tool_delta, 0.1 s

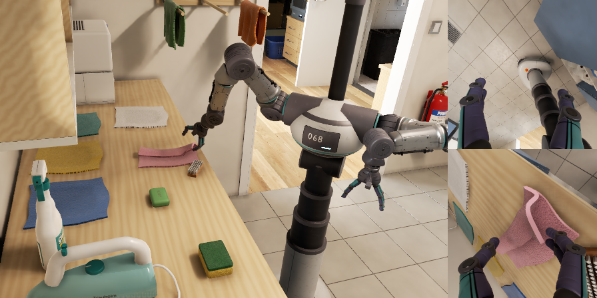R -82 673 1314, -50 80 33, 66 60 -45, 57, tips 0 -34 96, 8 33 97, -8 34 97. L 408 610 896, 0 100 0, -89 0 45, 83, tips 0 50 96, 8 -49 97, -8 -49 97. Camera 740, 3 47 88, 100 -6 0

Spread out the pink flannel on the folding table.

R486500480485504513519t500490500i500510500m500510500 L500501500
